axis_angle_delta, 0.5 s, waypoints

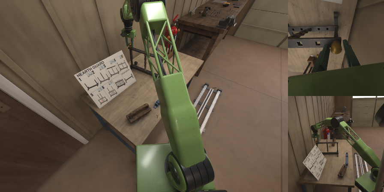R 1010 259 980, 0 0 -100, 37 93 0, 40. Base. Camera 15 190 1488, 62 -4 -78, -6 -100 0

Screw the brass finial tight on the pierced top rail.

position: 0.0 0.0 0.0; rotation: 0.00 0.00 1.00 19.6; gripper: 0.0
base: 0.0 0.0 0.0
